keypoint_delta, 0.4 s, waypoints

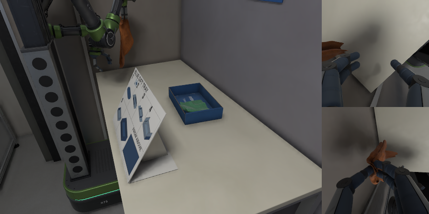R -253 221 1494, -10 93 36, 22 37 -90, 0, tips 0 -11 146, 12 5 147, -12 5 148. L -403 512 1370, 34 93 15, -59 34 -74, 66, tips 0 42 146, 12 -41 146, -12 -41 147. Base. Camera 625, -2 53 85, 100 4 0

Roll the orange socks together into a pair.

R514542490499499502500500502t500520490i500487494m500484492 L500500500498501496502499504t500500500i500500500m500500500 B500500500
